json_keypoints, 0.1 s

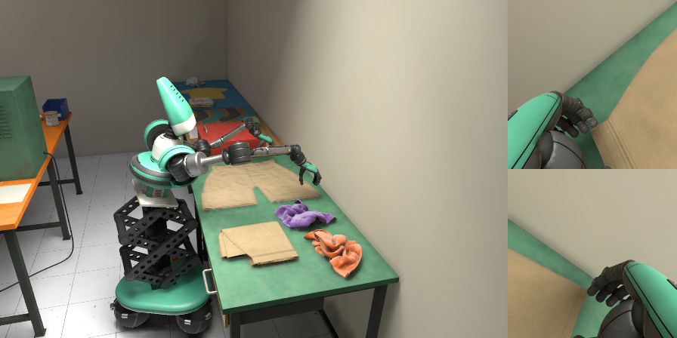R 729 -295 888, -2 0 -100, 98 -18 -2, 52, tips 15 13 124, 21 80 125, 4 80 125, -12 81 122, -27 83 109. L 695 148 878, -1 0 -100, -98 17 1, 52, tips 15 -13 124, 21 -80 125, 4 -80 125, -12 -81 122, -27 -83 109. Base. Camera -273 -1863 1841, 36 83 -43, 92 -40 1
{"right": {"points": [730.5, -295.3, 1007.6, 693.1, -288.4, 888.2, 763.9, -301.1, 887.0], "thumb": [15.1, 13.3, 124.4], "index": [21.0, 80.2, 125.1], "middle": [4.1, 80.3, 125.4], "ring": [-12.4, 81.0, 121.8], "little": [-27.3, 82.5, 109.0]}, "left": {"points": [696.6, 148.2, 998.0, 659.7, 154.6, 878.5, 730.7, 142.1, 877.6], "thumb": [15.2, -13.3, 124.4], "index": [21.0, -80.5, 125.4], "middle": [4.2, -80.4, 125.2], "ring": [-12.4, -81.3, 121.6], "little": [-27.3, -82.5, 109.0]}, "base": [0.0, 0.0, 0.000]}

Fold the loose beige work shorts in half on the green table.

{"right": {"points": [747.8, -293.3, 990.2, 711.0, -286.3, 870.6, 782.3, -298.4, 869.8], "thumb": [15.2, 13.1, 124.4], "index": [21.0, 80.8, 125.1], "middle": [4.1, 80.2, 125.4], "ring": [-12.4, 81.2, 121.7]}, "left": {"points": [709.4, 149.6, 985.2, 673.4, 156.1, 865.4, 744.4, 144.3, 865.0], "thumb": [15.3, -13.0, 124.4], "index": [20.9, -80.3, 124.6], "middle": [4.1, -80.6, 125.2], "ring": [-12.4, -81.2, 121.6]}, "base": [0.1, 0.0, 0.000]}
